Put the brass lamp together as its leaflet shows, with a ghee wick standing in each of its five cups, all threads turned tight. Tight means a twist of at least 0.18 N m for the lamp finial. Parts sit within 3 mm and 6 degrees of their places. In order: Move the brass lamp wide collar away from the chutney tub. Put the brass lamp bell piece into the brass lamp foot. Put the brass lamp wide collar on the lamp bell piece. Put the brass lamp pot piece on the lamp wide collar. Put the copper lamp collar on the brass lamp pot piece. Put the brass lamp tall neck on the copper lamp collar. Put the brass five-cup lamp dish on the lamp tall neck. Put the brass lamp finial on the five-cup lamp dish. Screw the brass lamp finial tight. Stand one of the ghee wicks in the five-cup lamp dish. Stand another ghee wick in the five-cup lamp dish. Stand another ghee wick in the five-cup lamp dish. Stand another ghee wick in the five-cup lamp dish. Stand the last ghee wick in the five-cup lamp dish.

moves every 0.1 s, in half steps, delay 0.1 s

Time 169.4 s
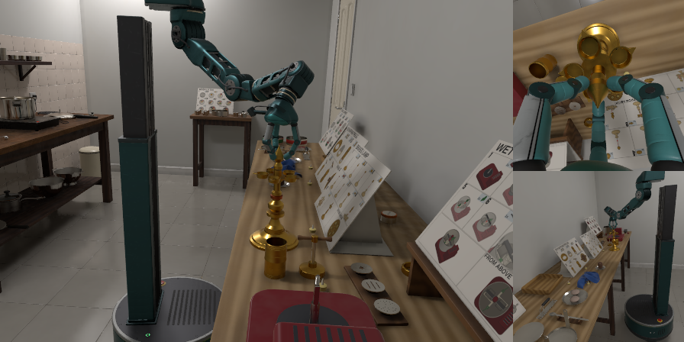C515 R521564529500600500558500582029t500477652i519511652m480512652e486524588

R498502501500390500500i503501499m499501500
R498500501500392500500t500498500i503502500m499501500
R497500499500392500500m499501501
R497500499499398498500t500499500i502501501m498501501
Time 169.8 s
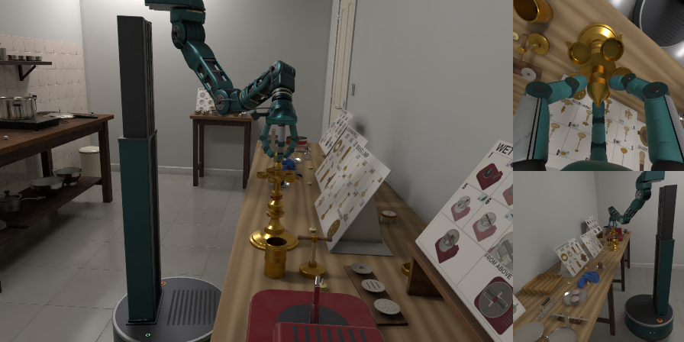C515 R521564529499600500479500598034t500474652i522513652m478513652e478534591

R497500499499436498500t500499500
hold
hold
hold
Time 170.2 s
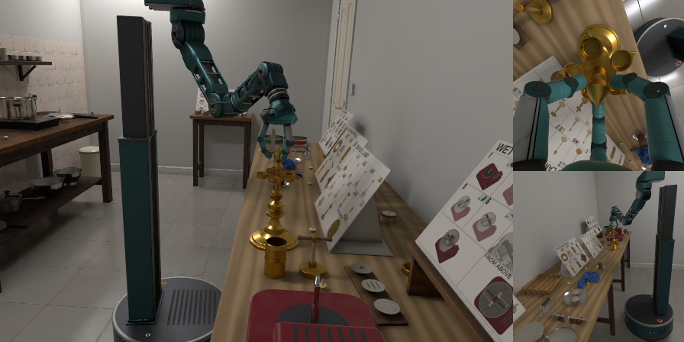C515 R521564529500600499452501588037t500473652i523513652m477513652e475535590

R501500502500500500500
hold
R500500500500502500500t500505500i496498500m504498500
R500500500500504500500
R500500500500506500500i496498500m504498500
